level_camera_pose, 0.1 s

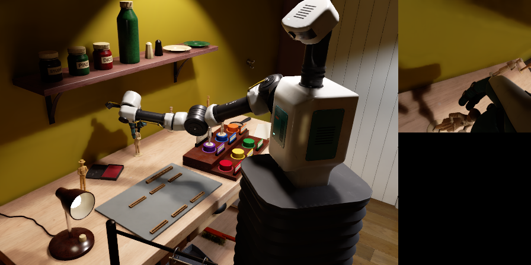R -286 687 1470, 1 100 -1, 3 1 100, 45, tips 15 17 124, 23 76 126, 7 77 125, -10 40 66, -22 39 59. Base. Camera 1684, 1 42 91, 100 -2 0
R429672618501600499503501600045t500500500i500500500m500500500r500500500l500500500 B500500500

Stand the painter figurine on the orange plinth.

R429672618501600499503501600038t500505500i500494500m500495500
